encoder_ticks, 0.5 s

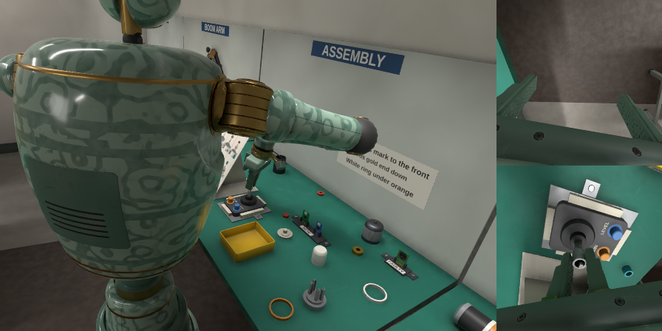R joints 72 56 -92 119 92 -78 13, 387 -198 95, 5 20 -98, -96 26 0, 18. L joints 71 76 -74 112 114 -103 91, 401 400 180, 0 1 -100, -42 91 1, 110. Torso joints 371. Base. Camera -535 -384 623, 88 19 -44, 25 -97 8
2868,2683,997,3401,3091,1163,2191,18,2859,2918,1206,3319,3344,877,3089,110,371,0,0,2048

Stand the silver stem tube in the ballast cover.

2849,2675,994,3385,3070,1180,2181,13,2859,2918,1206,3319,3344,877,3089,110,371,0,0,2048
